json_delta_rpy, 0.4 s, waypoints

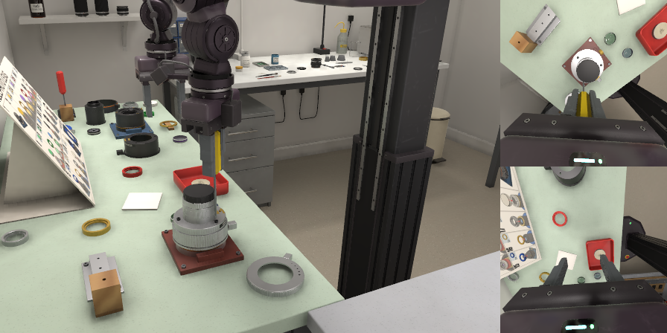R 386 -199 181, 0 0 -100, -100 1 0, 62. L 389 132 176, 0 0 -100, -74 -67 0, 20. Base. Camera 611 774 471, -38 -84 -40, -91 41 1

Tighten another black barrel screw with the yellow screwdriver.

{"right": {"position": {"x": -0.1, "y": 0.0, "z": 0.1}, "rotation": {"roll": 0.0, "pitch": -0.1, "yaw": 0.0}}, "left": {"position": {"x": 1.6, "y": 2.2, "z": -1.3}, "rotation": {"roll": 0.1, "pitch": 0.1, "yaw": 45.1}, "grip": 0.00}, "base": {"forward": -0.2, "left": 0.0, "turn_left": 0.0}}
